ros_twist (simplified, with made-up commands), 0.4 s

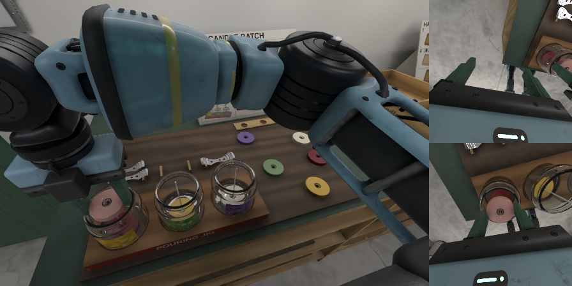R 411 109 129, 0 1 -100, 0 -100 -1, 52. L 405 302 192, 0 1 -100, -1 -100 -1, 98. Base. Head -16 42. Camera 211 -23 405, 71 -20 -68, -28 -96 0

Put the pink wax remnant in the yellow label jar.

right_twist: {linear: {x: 0.000, y: 0.000, z: 0.000}, angular: {x: 0.00, y: 0.00, z: 0.00}}
right_gripper: {position: 0.065}
left_twist: {linear: {x: 0.000, y: 0.000, z: 0.000}, angular: {x: 0.00, y: 0.00, z: 0.00}}
left_gripper: {position: 0.098}
cmd_vel: {linear: {x: 0.000, y: 0.000}, angular: {z: 0.000}}
head: {pan: 0.00, tilt: 0.00}
